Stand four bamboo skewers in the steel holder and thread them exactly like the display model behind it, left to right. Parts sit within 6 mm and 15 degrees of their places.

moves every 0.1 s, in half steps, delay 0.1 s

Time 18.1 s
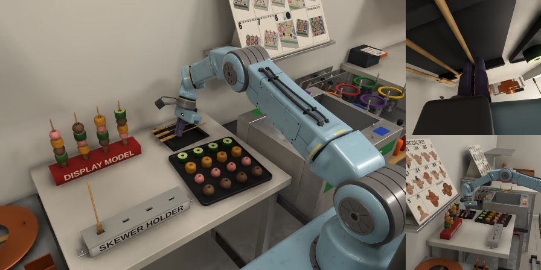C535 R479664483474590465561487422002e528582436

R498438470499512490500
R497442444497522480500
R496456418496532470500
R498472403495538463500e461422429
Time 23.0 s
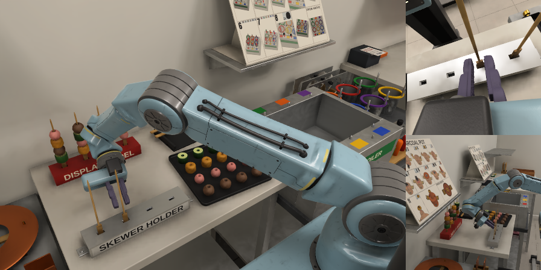C535 R454648390539553425412499453015e487575385

R523486579533474540500
R545498586521464541500e529446514
R557502588512458541500
R563504593511452542500
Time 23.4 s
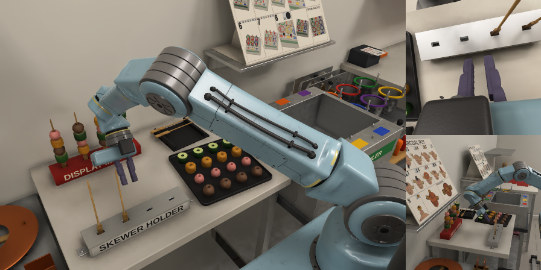C535 R460644408529581449425486435015e493560383

R560508594511450542500
R554508598510450544500
R544508599508450543500
R535510603510450544500
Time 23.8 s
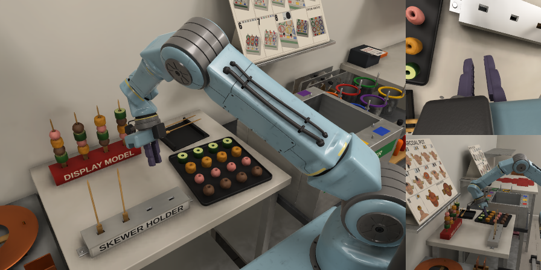C535 R473646429517592464461473412015e503552393

R524510606511452542500
R514512608509452541500
R504514609509452541500
R495516609509454541500
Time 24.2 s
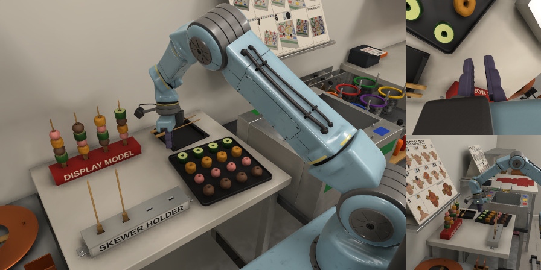C535 R477648450501596473500473404015e511553405

R491516609510456540500
R487516611509456539500
R485516608509456539500
R487516600508460536500
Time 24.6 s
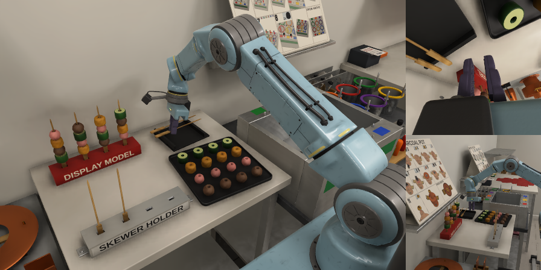C535 R475652476479595476543487411015e524568428

R490512577507468529500
R492506548505480521500
R496504520501492510500
hold
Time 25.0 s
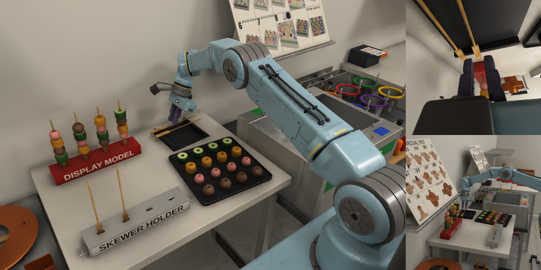C535 R474654491467591474562500421015e529581436

hold
hold
R501520498
R502540496
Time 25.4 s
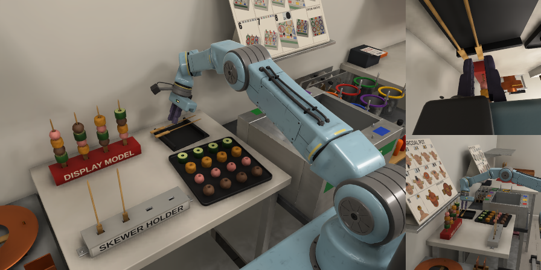C535 R474655491466591474562500421015e529582437

R504550493
R507546492
R505526496
hold
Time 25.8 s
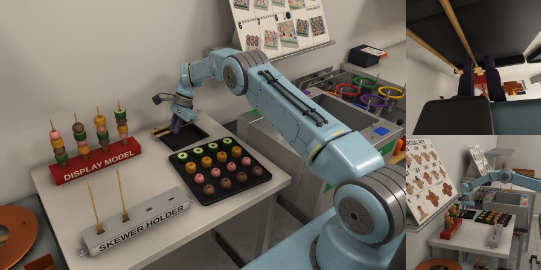C535 R475664489467591474562500421015e528585437

hold
R500500500501500498485
hold
R500500500500500500500
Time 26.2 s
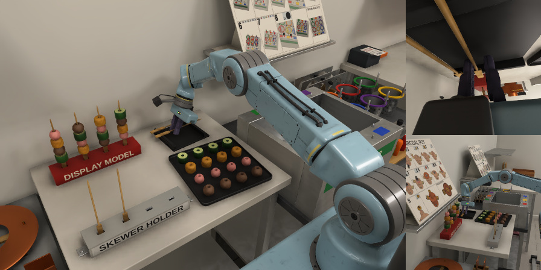C535 R475664489467591474562500421011e528585437

hold
hold
hold
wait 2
R500476500507500490500
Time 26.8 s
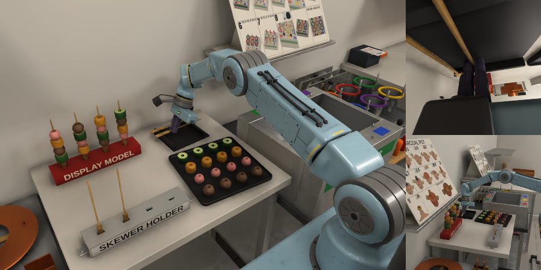C535 R475664489467591474562500421002e528585437

R503454495514504478500
R507438470515514465500
R517440443510528456500
R524450422502542454500
